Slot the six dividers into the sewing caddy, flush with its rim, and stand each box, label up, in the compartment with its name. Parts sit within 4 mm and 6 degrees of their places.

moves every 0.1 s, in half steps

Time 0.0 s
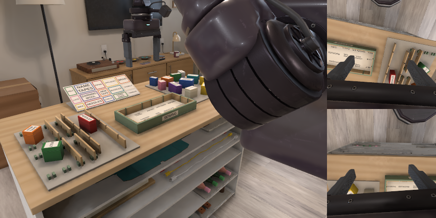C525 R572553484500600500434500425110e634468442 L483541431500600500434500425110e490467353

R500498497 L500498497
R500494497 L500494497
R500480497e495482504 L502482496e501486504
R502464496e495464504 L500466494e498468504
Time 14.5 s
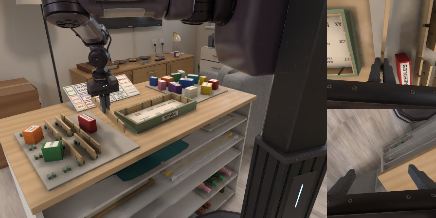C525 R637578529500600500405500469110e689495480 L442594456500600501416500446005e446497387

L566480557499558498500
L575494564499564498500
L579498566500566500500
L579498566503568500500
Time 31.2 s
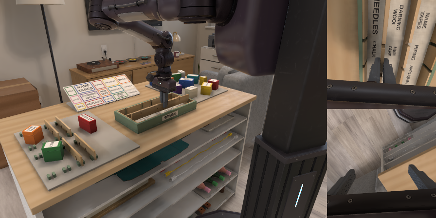C525 R637578529500600499405500469110e689496480 L499604488500600500432500574005e453503441

L499510498
L500510497
L500508497
L499508498
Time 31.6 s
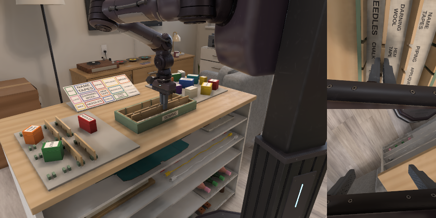C525 R637578529500600499405500469110e689496480 L499607488500600500432500574005e453504441

L499510498
L500510497
L499508498
L499508498
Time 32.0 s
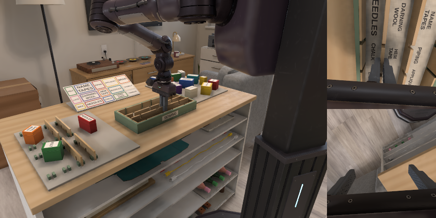C525 R637578529500600500405500469110e689496480 L499609488500600500432500574005e453505441

L500510497
L500510497
L500506497
hold
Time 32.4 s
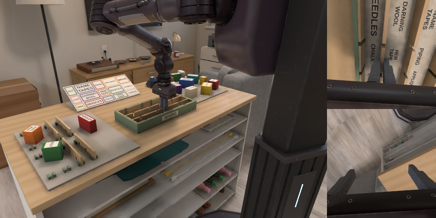C525 R637578529500600500405500469110e689496480 L499611488500600500432500573005e454506442

hold
L499502498498500501511
hold
hold
hold
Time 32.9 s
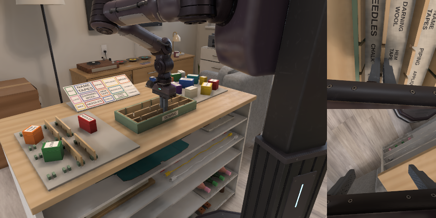C525 R637578529500600500405500469110e689496480 L499611488500600500432500573011e454506442

hold
L500500497500500500500
L500492497e501492504
L497482497e500486503
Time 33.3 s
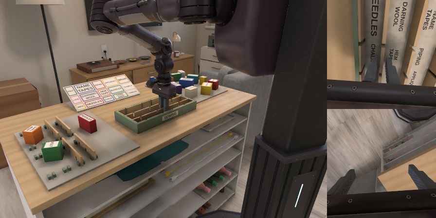C525 R637578529500600499405500469110e689496480 L499610488500600500432500573016e454506442

L495464497500502500500
L488440495500506500500
L469428490500512500500
L443430484500522500500
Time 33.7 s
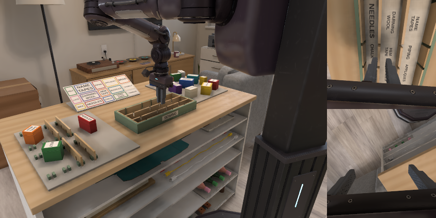C525 R637578529500600499405500469110e689496480 L494597487500600500438500578016e451500438

L418450476500532500506
L397476471500542500500
L386494467500548500500e481488424
L382498468500548500500e486488432
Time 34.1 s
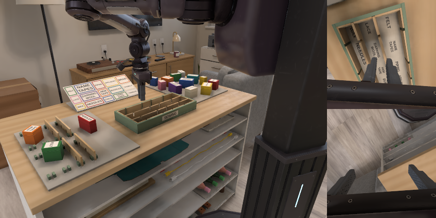C525 R637578529500600499405500469110e689496480 L471592481500600500466500594022e445495420

L382498468500550500500
L380500467500550500500
L383500467500550500500
L383500467501550502500
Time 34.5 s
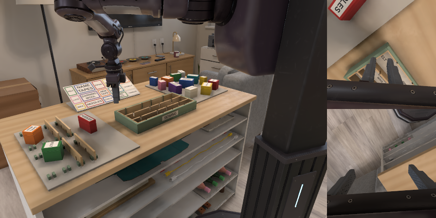C525 R637578529500600500405500469110e689496480 L445592474501600500503500600022e443495407

L383500467501550502500
L383498467500550503500
L382498468500550503500
L384500468500550500500e500492516
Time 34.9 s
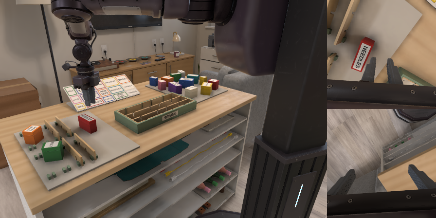C525 R637578529500600500405500469110e689496480 L419592467500600500539500592022e443495403

L387500469500550500500
L387498471501548502500
L401506472501542502500
L422520478500534503500
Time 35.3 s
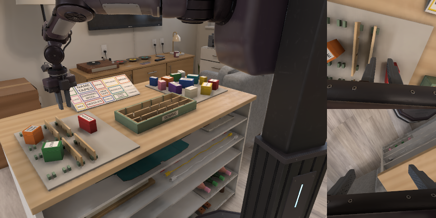C525 R637578529500600500405500469110e689495480 L396594461501600501567499574022e444495410

L447526485498524501500
L472522493500514500500
L490512495501506502500
L499504496
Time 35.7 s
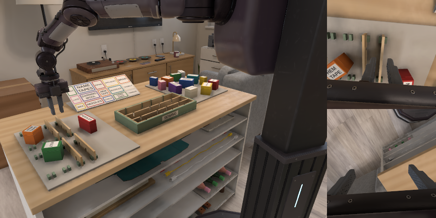C525 R637578529500600499405500469110e689495480 L390599459501600500574499567022e444498417

hold
hold
hold
hold
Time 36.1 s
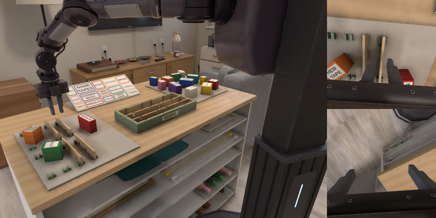C525 R637578529500600500405500469110e689495480 L390599459500600500574500568022e444498417

L504498499
L506496498
L506496498
hold
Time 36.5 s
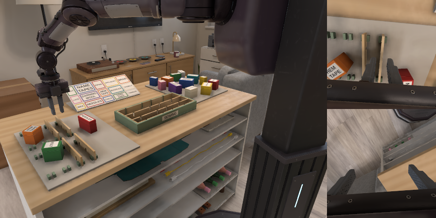C525 R637578529500600500405500469110e689495480 L390598459500600500574500568022e444498417

hold
hold
L502508499
L503518497
L504536499
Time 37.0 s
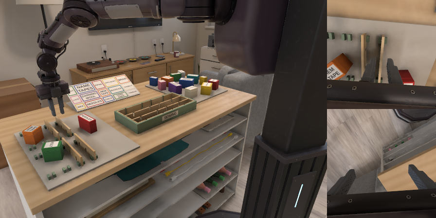C525 R637578529500600500405500469110e689495480 L390601459500600500574500568022e444499417

L504550499
L503552500
L502546499500498500478
L502528499
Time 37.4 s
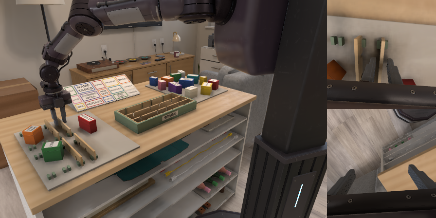C525 R637578529500600500405500469110e689495480 L390612460501600500573500568022e446505422

L502510499
hold
hold
hold
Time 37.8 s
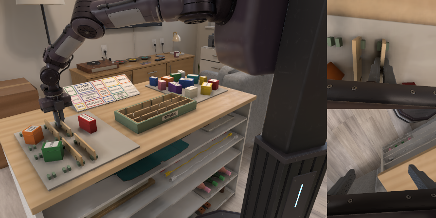C525 R637578529500600500405500469110e689495480 L390613460501600500573500568005e447507423

hold
hold
L504486499
L504472499
L513446502
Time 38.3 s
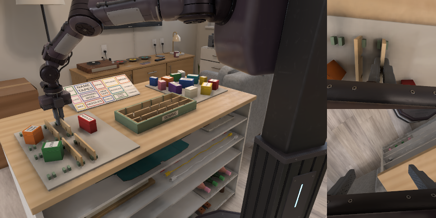C525 R637578529500600500405500469110e689495480 L391610460500600500573500568005e446505422

L522426507500500500500
L540424515
L559438525
L577462536
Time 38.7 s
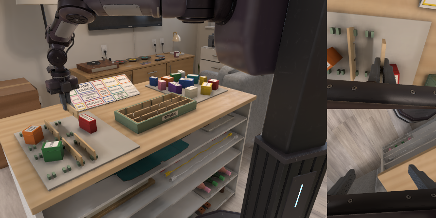C525 R637578529500600500405500469110e689495480 L401595465500600500573500568005e444496412

L592486544
L603496551
L606498551
L607498549
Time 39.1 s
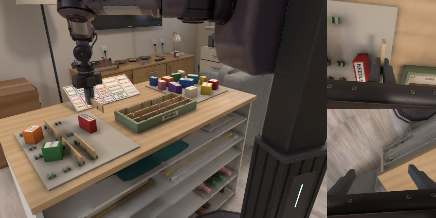C525 R637578529500600499405500469110e689495480 L423594476500600500573500568005e444495411

L607498549
Re500500503 L609498551e506496546
L607500552
L607498552
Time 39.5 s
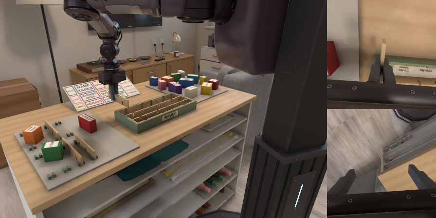C525 R637578529500600500405500469110e689495480 L446594488500600500573500568005e445495419

L606498551
L606498551
Re500500503 L606498551e526500575
L606498551e532502579
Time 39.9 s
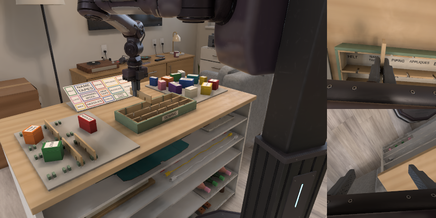C525 R637578529500600500405500469110e689495480 L470594500500600500573500568005e449496433

L606498551e539504580
L606498551
L603498551
L594500543
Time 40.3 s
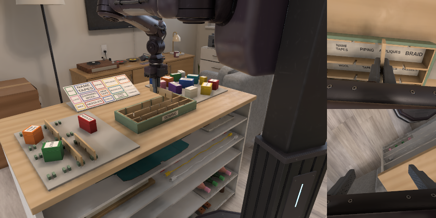C525 R637578529500600500405500469110e689496480 L493594512500600500573500568005e458497450

L583502536
L562516528
L544530520
L523532511
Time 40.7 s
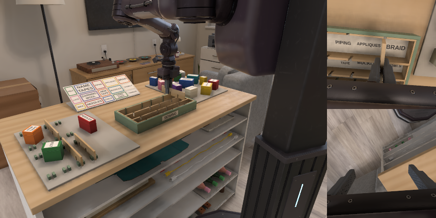C525 R637578529500600499405500469110e689496480 L506599518500600500573500568005e468501460

L508524503
L502512499
hold
hold
hold
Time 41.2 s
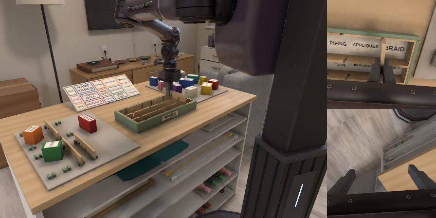C525 R637578529500600500405500469110e689496480 L506601518500600500573500568005e469503461

hold
L497500497
L495500497
hold
hold
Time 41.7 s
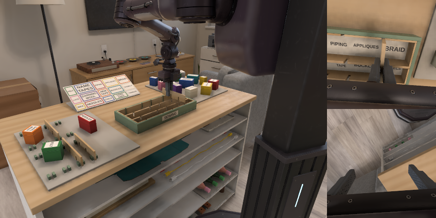C525 R637578529500600499405500469110e689496480 L506602518500600500573500568005e469503461

hold
L499504496499502498500
L500508494
L502506496500500500500
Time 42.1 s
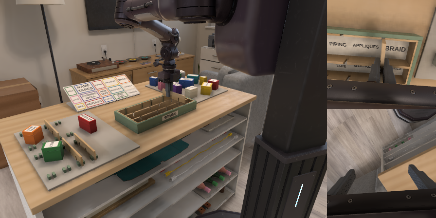C525 R637578529500600499405500469110e689496480 L506603518501600499574500567005e469503461

hold
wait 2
L497500497
L496502498
L497502497
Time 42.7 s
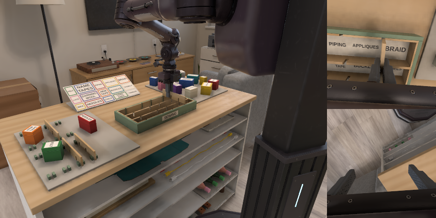C525 R637578529500600499405500469110e689496480 L506603518500600499574500568005e469503461

hold
hold
hold
L497500497
L497504497
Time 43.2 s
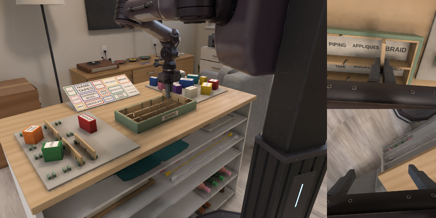C525 R637578529500600499405500469110e689496480 L506604518500600499574500568005e469504461

L499508498
L499510498
L500510497501500502500
L500508497
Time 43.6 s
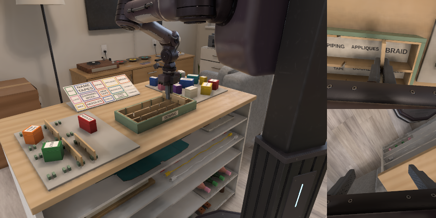C525 R637578529500600499405500469110e689496480 L506606518500600500574500568005e470505462

L500508497500500500500
L497508497
L499510496
L500508497
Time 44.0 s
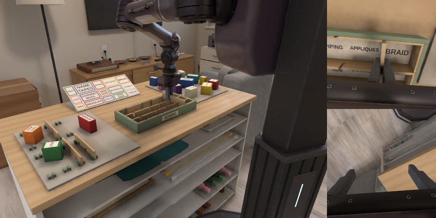C525 R637578529500600499405500469110e689496480 L506608518500600499574500568005e470506462

L499508498
L499508498
L500508497
L500508497
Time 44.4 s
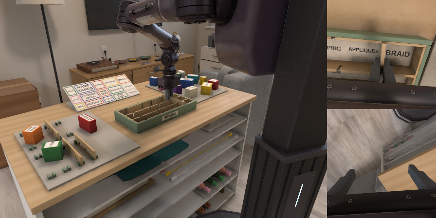C525 R637578529500600499405500469110e689496480 L506610518500600499574501568005e471507462

L499508498
L499510498
L499510496
L499508496
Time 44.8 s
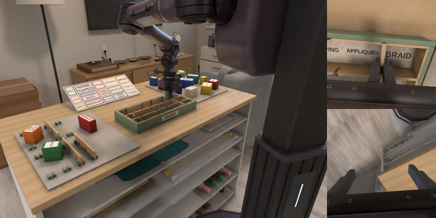C525 R637578529500600499405500469110e689496480 L506613518500600499574500568005e471508462

L499506498
L499502498
hold
hold
L499500498
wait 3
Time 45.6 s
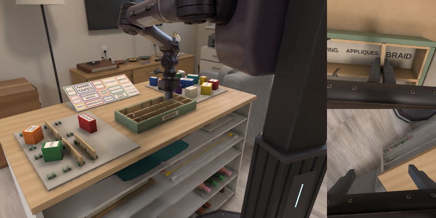C525 R637578529500600499405500469110e689496480 L506613518500600499574501568005e472509462

L499500498500500500511
hold
hold
hold
hold
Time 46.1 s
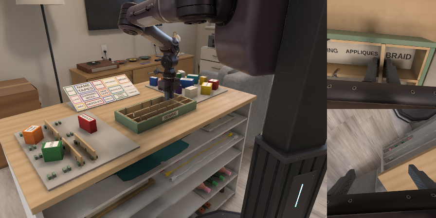C525 R637578529500600499405500469110e689496480 L506613518500600499574501568016e472509463

hold
L499494496
L499486496
L497470497
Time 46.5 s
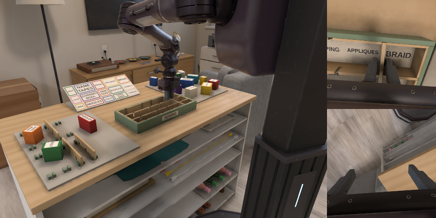C525 R637578529500600500405500469110e689496480 L506611518500600499574501568016e471508462

L495444494
L488426484
L474422467
L457434448500500500506
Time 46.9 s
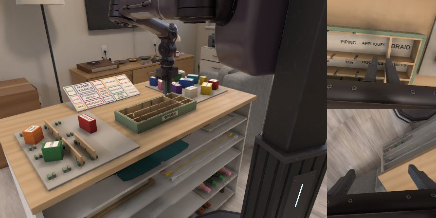C525 R637578529500600499405500469110e689496480 L502596513500600500574500568016e465501458

L439460428
L429482413
L422494406
L421500404e450490400
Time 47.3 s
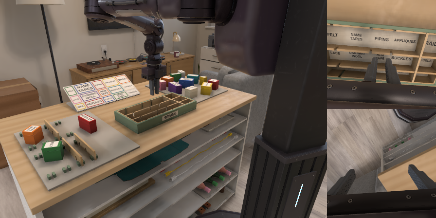C525 R637578529500600499405500469110e689496480 L486592494500600500574500568016e451498438

L421500404e459490395
L421500404e466494386
L420500403
L420500406
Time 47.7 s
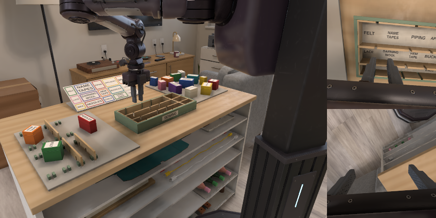C525 R637578529500600499405500469110e689496480 L469592473500600500574500568022e444496413

L421500404
L421500404
L421500404500500500500
L421500404
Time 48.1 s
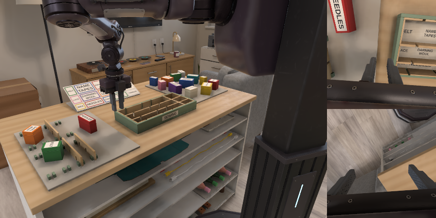C525 R637578529500600500405500469110e689496480 L451592452500600500574500568022e446497387

L421498404
L421498404e536508420
L421500404
L424500407
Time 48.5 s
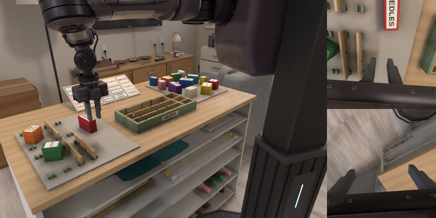C525 R637578529500600500405500469110e689496480 L434592431500600500574500568022e454498367

L425500409
L432506416
L445518431e514502482
L462526451
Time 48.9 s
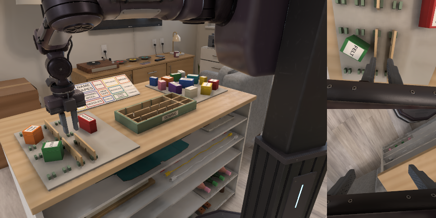C525 R637578529500600500405500469110e689496480 L420595414500600500574500568022e459497359

L479524473
L492516488
L499506496
hold
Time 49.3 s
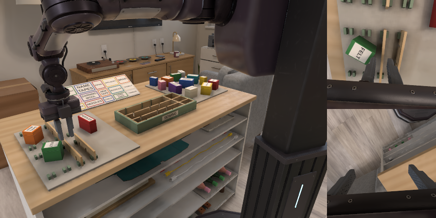C525 R637578529500600500405500469110e689496480 L418599412500600500574500568022e459497360

hold
L502498499
hold
L503498500
hold
L503498500
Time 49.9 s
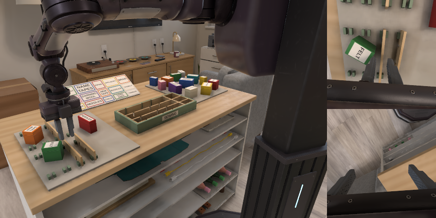C525 R637578529500600500405500469110e689496480 L418598412500600500574500568022e459497360

hold
hold
L506500495
L511502491
L517502485
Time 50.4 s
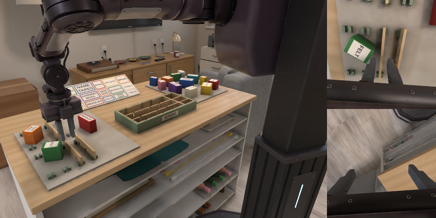C525 R637578529500600500405500469110e689496480 L419599411500600500574500568022e459497359

L520504483
L517506485
L511512488
L508530493
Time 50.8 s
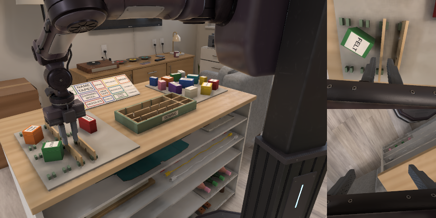C525 R637578529500600500405500469110e689496480 L422602408500600500574500568022e461497356

L505548496e489510515
L500554500
L499550498502500499478
L502530499
